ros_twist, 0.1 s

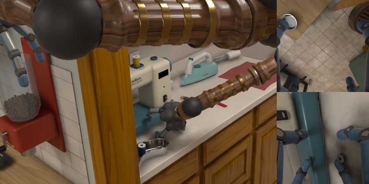R 808 -125 47, 78 -18 -59, -25 78 -57, 95, tips 0 -58 179, 57 0 179, 0 57 178, -58 0 178. L 610 629 608, 0 0 -100, 0 -100 0, 195, tips 0 110 179, 110 0 179, 0 -110 179, -110 0 179. Camera -307 1001 953, 67 -60 -43, -69 -72 -8

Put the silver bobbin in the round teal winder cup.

right_twist: {linear: {x: -0.007, y: 0.020, z: 0.003}, angular: {x: 0.01, y: 0.18, z: 0.36}}
right_gripper: {position: 0.086}
right_thumb: {thumb_x: 0.000, thumb_y: 0.000, thumb_z: 0.000}
right_index: {index_x: -0.009, index_y: 0.000, index_z: 0.001}
right_middle: {middle_x: -0.006, middle_y: -0.012, middle_z: 0.000}
right_ring: {ring_x: 0.011, ring_y: 0.000, ring_z: 0.000}
left_twist: {linear: {x: 0.000, y: 0.000, z: 0.000}, angular: {x: 0.00, y: 0.00, z: 0.00}}
left_gripper: {position: 0.195}
left_thumb: {thumb_x: 0.000, thumb_y: 0.000, thumb_z: 0.000}
left_index: {index_x: 0.000, index_y: 0.000, index_z: 0.000}
left_middle: {middle_x: 0.000, middle_y: 0.000, middle_z: 0.000}
left_ring: {ring_x: 0.000, ring_y: 0.000, ring_z: 0.000}
